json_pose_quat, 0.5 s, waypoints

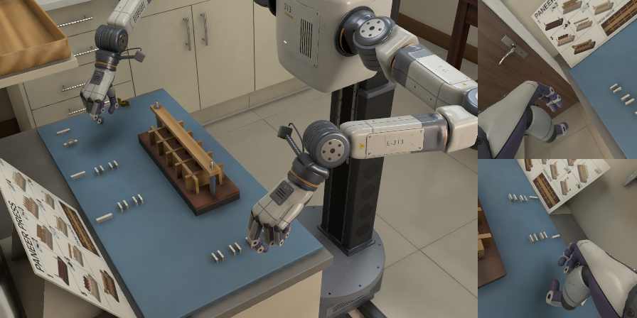R 604 -259 897, -1 0 -100, 83 55 -1, 17, tips 17 25 107, 17 69 107, 6 44 74, -10 40 66, -21 39 59. L 520 454 975, 0 0 -100, -100 1 0, 28, tips 15 -25 124, 24 -68 125, 6 -69 125, -10 -40 66, -21 -39 60. Base. Camera 951 1096 1758, -39 -69 -60, -86 52 -3
{"right": {"position": [0.604, -0.259, 0.897], "rotation": [0.002, -0.474, -0.881, 0.002], "gripper": 0.017, "thumb": [0.017, 0.025, 0.107], "index": [0.017, 0.069, 0.107], "middle": [0.006, 0.044, 0.074], "ring": [-0.010, 0.040, 0.066], "little": [-0.021, 0.039, 0.059]}, "left": {"position": [0.520, 0.454, 0.975], "rotation": [0.000, -0.705, 0.709, -0.001], "gripper": 0.028, "thumb": [0.015, -0.025, 0.124], "index": [0.024, -0.068, 0.125], "middle": [0.006, -0.069, 0.125], "ring": [-0.010, -0.040, 0.066], "little": [-0.021, -0.039, 0.060]}, "base": [0.000, 0.000, 0.000]}

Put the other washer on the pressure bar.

{"right": {"position": [0.707, -0.318, 0.839], "rotation": [0.000, -0.706, -0.708, 0.001], "thumb": [0.017, 0.024, 0.107], "middle": [0.006, 0.043, 0.074]}, "left": {"rotation": [0.000, -0.704, 0.710, -0.001], "middle": [0.006, -0.068, 0.125], "ring": [-0.010, -0.040, 0.065], "little": [-0.021, -0.039, 0.059]}}
